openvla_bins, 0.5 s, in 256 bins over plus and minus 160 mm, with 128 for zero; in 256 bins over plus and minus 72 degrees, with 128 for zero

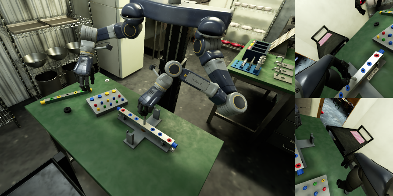R -281 -62 780, -6 76 64, -14 63 -76, 44, tips 15 17 124, 24 76 126, 7 76 125, -10 40 66, -21 39 60. L -10 63 754, -8 75 65, 80 -34 50, 15, tips 15 -29 124, 24 -59 126, 6 -58 126, -10 -43 56, -22 -42 51. Base. Camera 1527, 6 -77 -64

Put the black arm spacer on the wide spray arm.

128 128 128 128 128 128 116 128 128 128 128 128 128 128 128 128 128 128 128 128 128 128 128 133 132 129 128 128 1 128 128 128 128 128 128 128 128 128 128 128 128 128 128 128 128 128 128
